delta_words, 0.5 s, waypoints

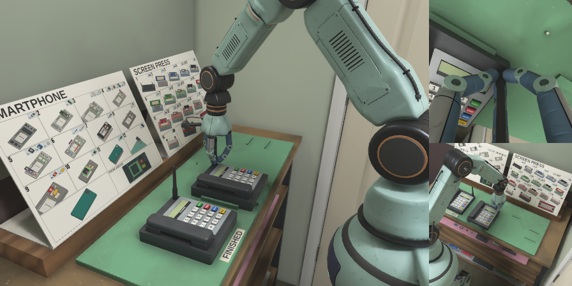R 12 460 900, 0 100 0, 37 0 93, 7, tips 0 -11 146, 11 6 146, -10 5 146. Base. Camera 526, 1 41 91, 100 -2 0

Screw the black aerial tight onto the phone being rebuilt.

R right 0 cw 59 close 7t500513494i485491490m515490490 B500500500
